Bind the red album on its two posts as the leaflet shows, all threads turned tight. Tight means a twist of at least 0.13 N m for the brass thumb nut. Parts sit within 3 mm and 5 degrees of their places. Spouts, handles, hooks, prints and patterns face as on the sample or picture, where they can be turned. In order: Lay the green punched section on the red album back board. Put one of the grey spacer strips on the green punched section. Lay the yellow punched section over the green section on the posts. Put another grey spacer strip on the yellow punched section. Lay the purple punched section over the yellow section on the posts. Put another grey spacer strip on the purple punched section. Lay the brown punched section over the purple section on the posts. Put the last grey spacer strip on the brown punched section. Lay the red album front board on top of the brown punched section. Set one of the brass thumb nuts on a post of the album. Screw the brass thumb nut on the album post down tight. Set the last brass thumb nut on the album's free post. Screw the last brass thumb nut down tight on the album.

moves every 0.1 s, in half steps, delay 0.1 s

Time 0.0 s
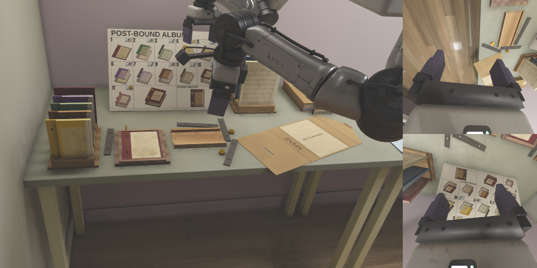C533 R512601553498599490416492446094e572586605 L519599443489599512507488599094e587565386

hold
R500496500 L500494500
R500482500e500482500 L500482500e500482500
R500464500e500464500 L500466500e500464500
R498450501e500452500 L498452501e500452500
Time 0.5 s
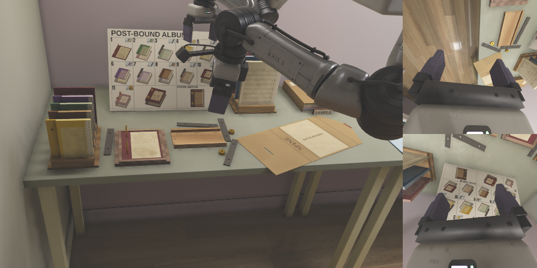C533 R512597552498599490416492446094e571582605 L519595443489599512507488599094e587562386

R500444500e497452499 L500444500e497450499
R500448500e497454499 L500446500e497452499
R499454498e498456501 L500454500e500456500
R500460500e500458500 L500460500e500458500
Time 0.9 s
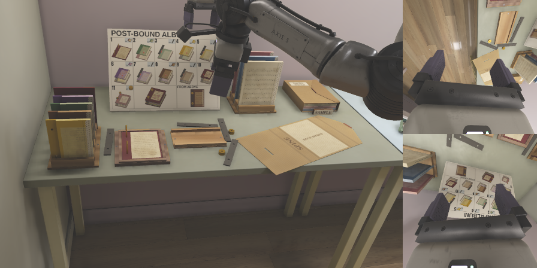C533 R512588553498599490416492446094e571575605 L519586443489599512507488599094e586554386

R500458500e500458500 L500458500e500458500
R500466500e503458501 L500464500e503460501
R500480500e506468501 L500480500e504472502
hold
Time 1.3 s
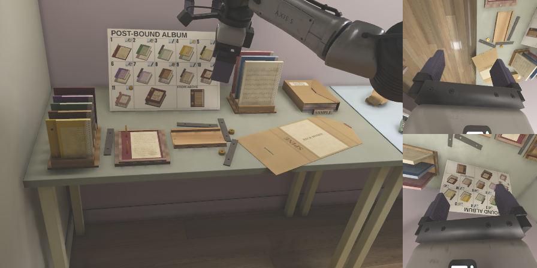C533 R512580552498599490416492446094e571566605 L519578443489599512507488599094e586546386

hold
L500500500
L500498500
hold
B500500503
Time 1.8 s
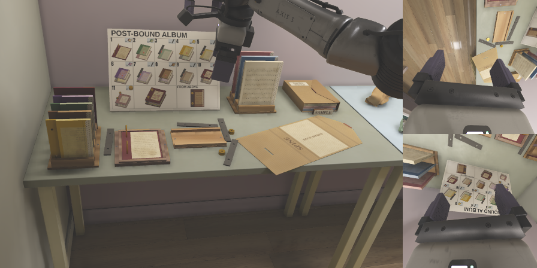C533 R512580553498599490416493446094e572564605 L519578443489599512507488599094e587544386

B500500511
B500500522
B500500534
B500500544
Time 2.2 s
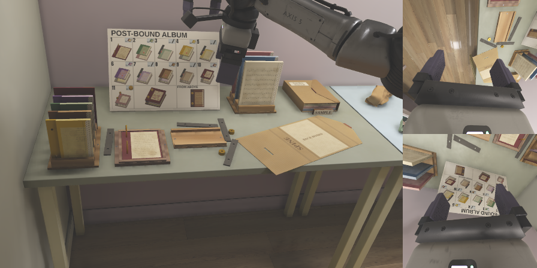C533 R510580548498599490419492442094e569564604 L522578439488599512503488599094e590544385

B500500554
B500500562
B500500569
B500500575
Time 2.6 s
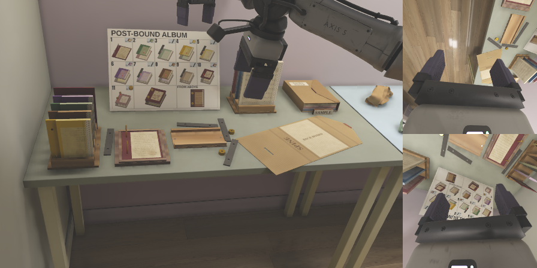C533 R505580529500599490429493430094e556564594 L534578423486599510487488598094e609544381

B500500580
B500500583
B500500585
B500500584
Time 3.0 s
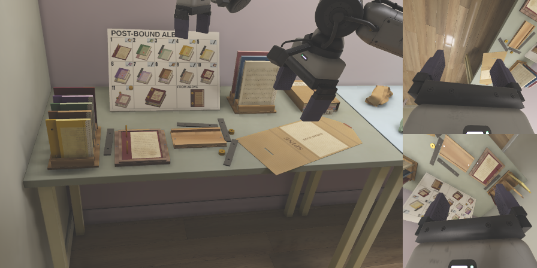C533 R504580500502599490446493416094e538564576 L556578404485599507465488593094e638544380

B500500584
B500500581
B500500577
B500500571
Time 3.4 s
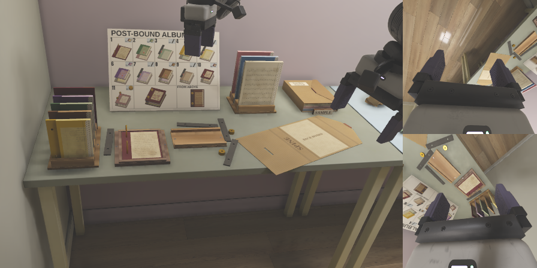C533 R510580468505599491470493405094e523564547 L586578389483599502442488580094e674544388

B500500564
B500500556
B500500548
B500500538
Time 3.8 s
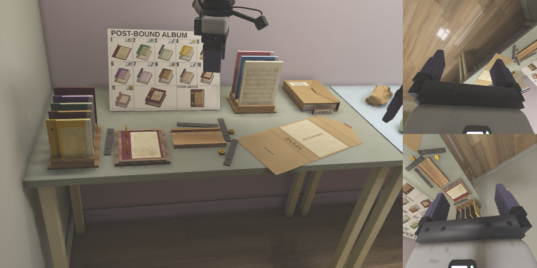C533 R518580449506599492486493401094e518564529 L606578383483599500429488570094e694544397

B500500527
B500500515
B501498505
B507491500
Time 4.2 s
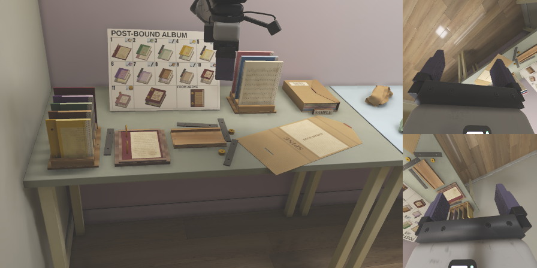C533 R522580443507599492492493401094e517564523 L613578382483599499426488566094e699544401

B516481499
B525469500
B531459500
B536452500
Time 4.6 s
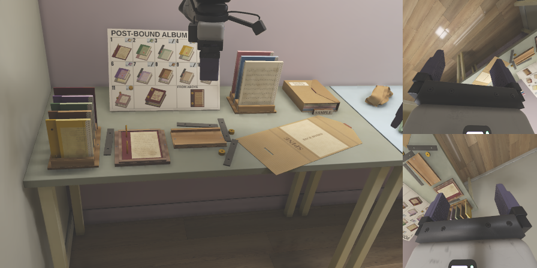C533 R508580441507599492491492401094e503564521 L599578380483599499426488566094e685544398

B540449500
B540450500
B536454500
B531460500
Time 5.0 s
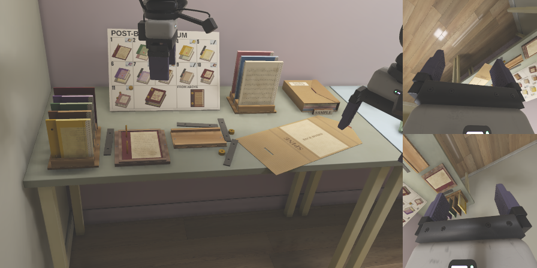C533 R482580436507599492491492401094e477564516 L573578375483599499426488566094e660544394

B524469500
B515481500
hold
hold
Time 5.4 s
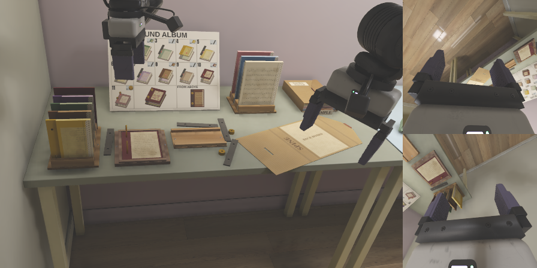C533 R470580434507599492491493401094e466564514 L561578373483599499426488566094e649544392

hold
hold
hold
hold
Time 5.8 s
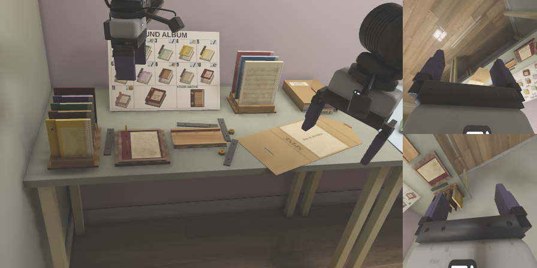C533 R471580434507599492491493401094e466564514 L562578373483599499426488566094e649544392

R496506505501492504460e482488512
R493512512500484507460e465474523
R489520519499476513460e453462533
R486526523498470516500e453460538
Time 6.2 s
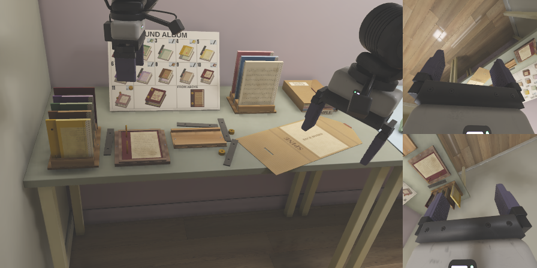C533 R470582436502600492502492400087e460560518 L562578373483599499426488566094e649544392

R484530527499466517460e463466538
R484530527499466517460
R486530526500464519460
R483528525500464519500
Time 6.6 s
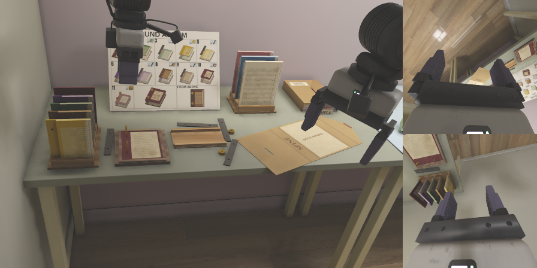C533 R467589442492599491527494404051e455554525 L562578373483599499426488566094e649544392

R483528525502464518500
R486528526505464518500
R486528526506464517500
R485526524506466517500
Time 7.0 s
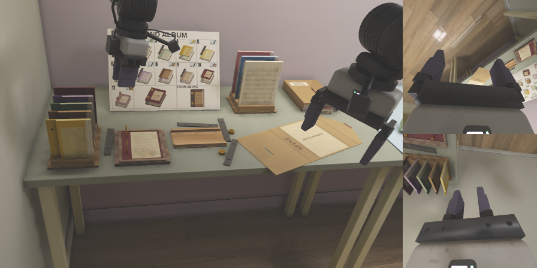C533 R464594447481598490551501414029e452550531 L562578373483599499426488566094e649544392

R485526524508466516500
R486528526509466518500e496490519
R486528526511464517500e498492518
R486526526511466517500e494488516
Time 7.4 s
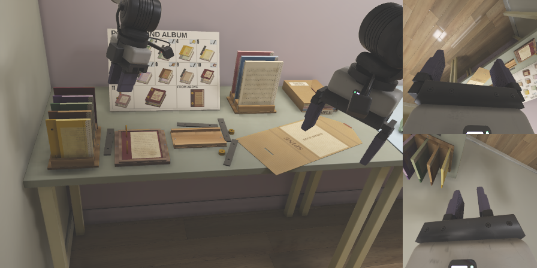C533 R461600452472595491570514430029e450548535 L562578373483599499426488566094e649544392

R485524522511466517500
R486526523513466516500
R488526525514466515500
R486524523514466515500
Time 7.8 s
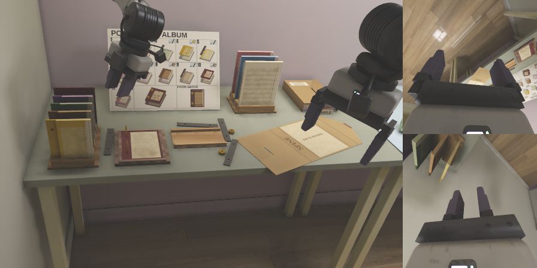C533 R458605457463593491582528450029e449545537 L562578373483599499426488566094e649544392

R486524523514466515500
R486524523515466516500
R486524523517468515500
R488524522517468515500
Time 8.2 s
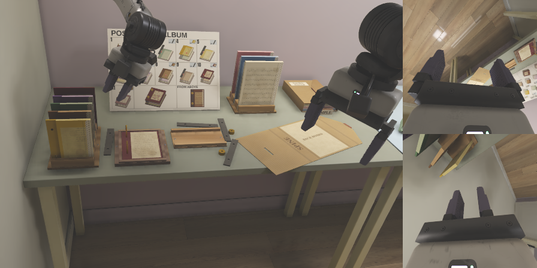C533 R455610462456589491588541475029e448543538 L562578373483599499426488566094e649544392

R486524523517468515500
R486524523519468514500
R487524520520468513500
R487524520520468513500
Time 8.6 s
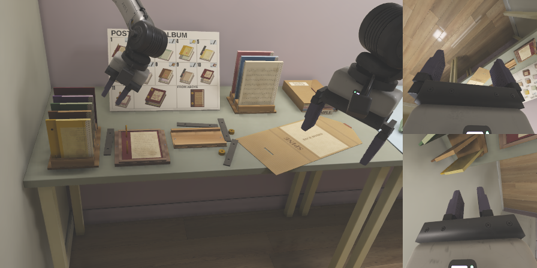C533 R452615466449585492586552501029e447542539 L562578373483599499426488566094e649544392

R488522522520468513500
R488522522520468513500
R490522521520470513500
R490522521520470513500
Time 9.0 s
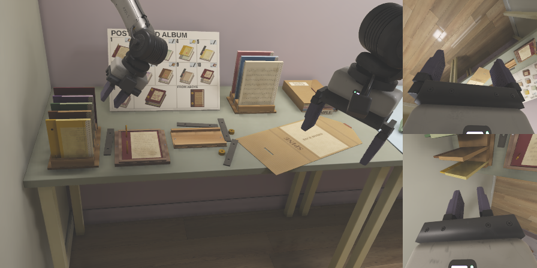C533 R450620471443581491577557528029e447542539 L562578373483599499426488566094e649544392

R488522522523470514500
R487522520523470514500
R489522519523470514500
R490522521522470512500
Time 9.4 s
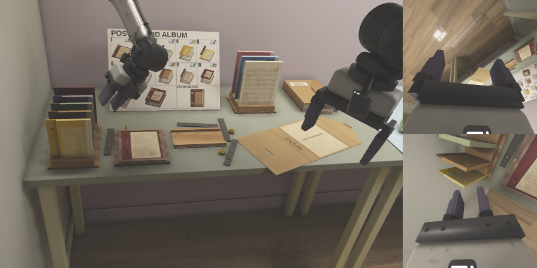C533 R447625475437577491563558552029e447542539 L562578373483599499426488566094e649544392

R490520521524470511500
R489520519525472512500
R489520519525472512500
R491522520525472512500
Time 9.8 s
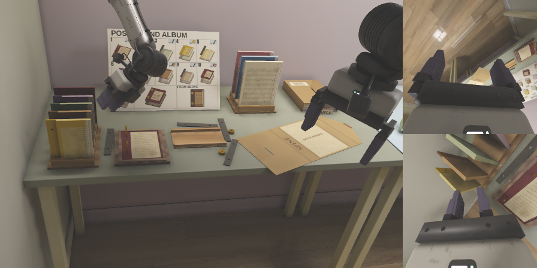C533 R445629479432573491545551573029e447542538 L562578373483599499426488566094e649544392

R490520521527472511500
R490520518527472511500e498500489
R490520518527472511500
R489520517527472511500
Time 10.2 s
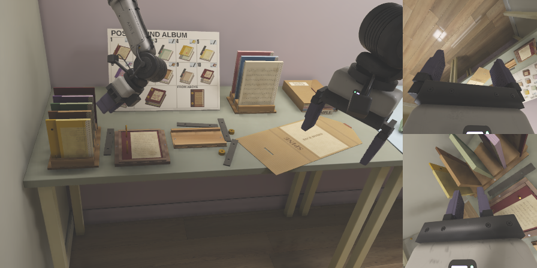C533 R443633483429569490527541587029e447543537 L562578373483599499426488566094e649544392

R490520518527472511500
R489520519527472511500
R490520518527474511500
R490520518527474511500
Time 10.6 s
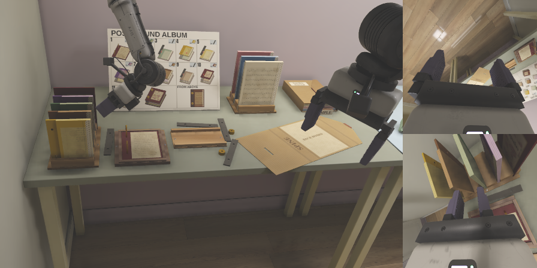C533 R441637487425565488504522597029e448544536 L562578373483599499426488566094e649544392

R492520517528474510500
R492518517525476510500
R493514514520480509500
R495510510515486505500
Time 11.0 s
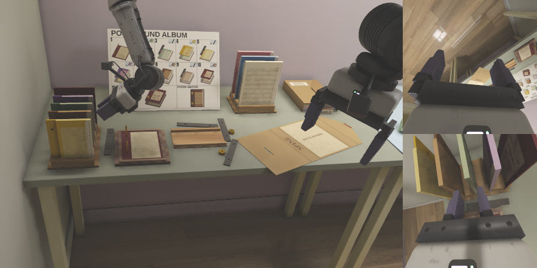C533 R439641490423562486486504599029e448545535 L562578373483599499426488566094e649544392

R496506505508492502500
R498502501
hold
hold
hold
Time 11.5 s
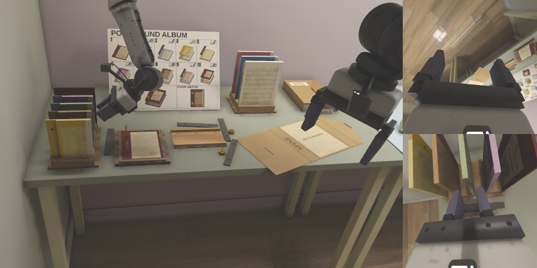C533 R439642491423562485482501598029e448545534 L562578373483599499426488566094e649544392

R487510499
R473522496
R465530494
R464530492
R465528494
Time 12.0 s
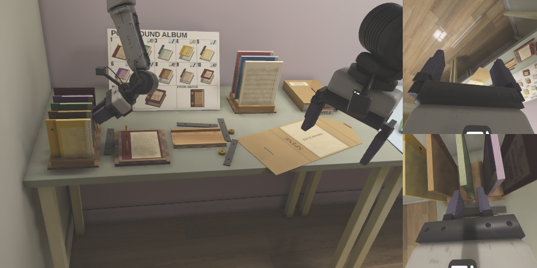C533 R434645490422561486482501598029e449547533 L562578373483599499426488566094e649544392

R469524496500500500478
R482516498
R492508498
hold
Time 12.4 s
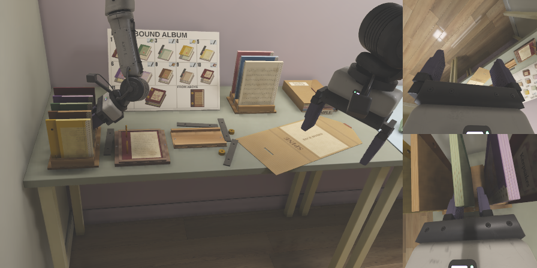C533 R428651489422562485482501598020e451549530 L562578373483599499426488566094e649544392

hold
hold
hold
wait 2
R507484500500500500497
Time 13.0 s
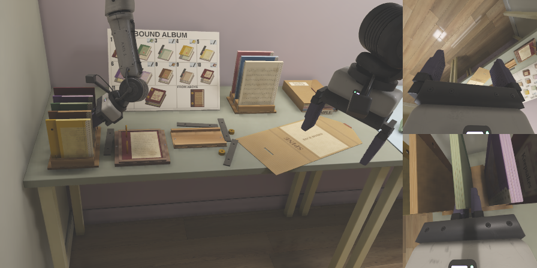C533 R428651489422562486482501598009e451549530 L562578373483599499426488566094e649544392

R516466502500500500504
R528456506
R542454509
R565450512e487480516
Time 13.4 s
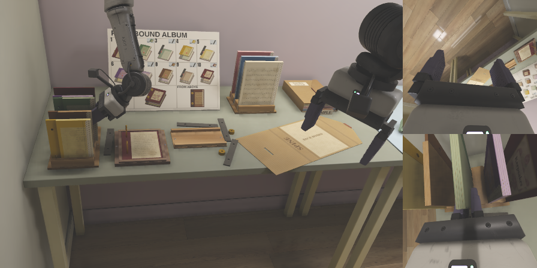C533 R432644490423562486482501598008e448545534 L562578373483599499426488566094e649544392

R583442513501500502500
R594438515
R593440518500500500500
R583454513488502496500
